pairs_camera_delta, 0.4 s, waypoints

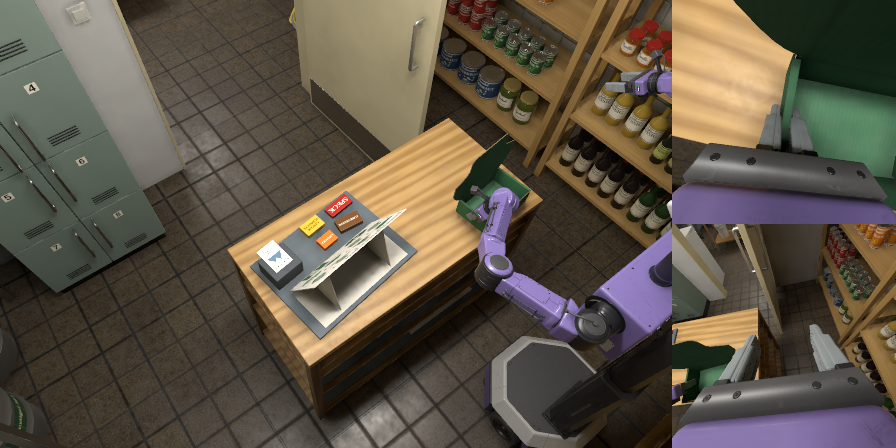R 960 -485 1766, -47 -26 85, 81 -50 30, 70. L 517 -34 1958, -28 21 94, 74 -57 35, 13. Base. Camera 2583, -2 -53 -85

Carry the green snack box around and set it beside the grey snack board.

R: position x=+1 y=+0 z=+0 | L: position x=+143 y=-67 z=-62 rotation rx=+0.3 ry=+9.9 rz=+15.2 grip=-5 | base forward=+0 left=+0 turn_left=+0.0
